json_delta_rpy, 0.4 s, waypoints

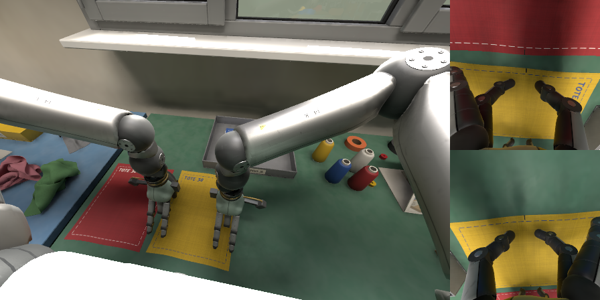R 337 32 832, -1 0 -100, -100 3 1, 33, tips 0 -26 145, 23 103 129, 0 24 146, -23 103 129. L 341 236 832, -1 0 -100, 100 -3 -1, 33, tips 0 26 145, 23 -101 131, 0 -25 147, -23 -102 130. Base. Camera 132 15 1373, 65 11 -75, 16 -99 0

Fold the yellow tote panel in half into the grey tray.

{"right": {"position": {"x": -0.9, "y": 0.2, "z": -14.3}, "rotation": {"roll": -0.1, "pitch": 0.1, "yaw": 0.0}, "thumb": {"thumb_x": 0.0, "thumb_y": -0.1, "thumb_z": 0.1}, "index": {"index_x": 0.0, "index_y": -0.2, "index_z": 0.5}, "middle": {"middle_x": 0.0, "middle_y": -0.1, "middle_z": 0.1}, "ring": {"ring_x": 0.0, "ring_y": -0.6, "ring_z": 0.7}}, "left": {"position": {"x": -0.5, "y": 1.0, "z": -13.9}, "rotation": {"roll": 0.0, "pitch": -0.1, "yaw": -0.2}, "grip": 0.27, "thumb": {"thumb_x": 0.0, "thumb_y": 0.1, "thumb_z": -0.1}, "index": {"index_x": 0.0, "index_y": -2.3, "index_z": -2.3}, "middle": {"middle_x": 0.0, "middle_y": 0.1, "middle_z": 0.1}, "ring": {"ring_x": 0.0, "ring_y": -1.0, "ring_z": -0.6}}, "base": {"forward": 0.1, "left": 0.0, "turn_left": 0.0}}
